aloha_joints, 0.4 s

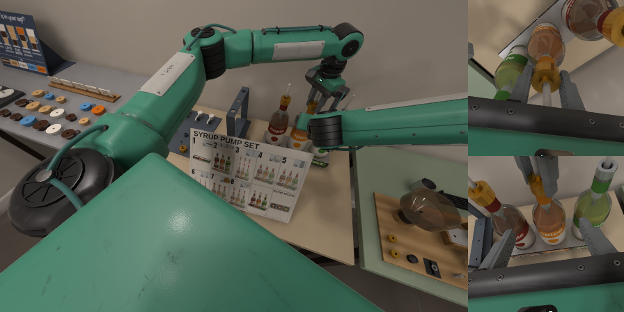R joints 115 7 -124 111 -139 58 -66, 616 70 290, 77 23 -60, 28 -96 -1, 90. L joints 93 20 -90 71 92 -91 -161, 705 96 289, 0 0 -100, 54 84 0, 36. Torso joints 628. Base. Head 35 54. Camera 115 43 689, 47 33 -82, 57 -82 0
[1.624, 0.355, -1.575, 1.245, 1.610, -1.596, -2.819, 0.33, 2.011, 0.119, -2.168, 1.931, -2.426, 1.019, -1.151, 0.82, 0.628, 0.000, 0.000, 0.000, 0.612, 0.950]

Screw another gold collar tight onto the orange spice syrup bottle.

[1.621, 0.359, -1.570, 1.245, 1.616, -1.591, -2.823, 0.47, 2.013, 0.120, -2.168, 1.932, -2.425, 1.018, -1.152, 0.82, 0.628, 0.000, 0.000, 0.000, 0.612, 0.949]
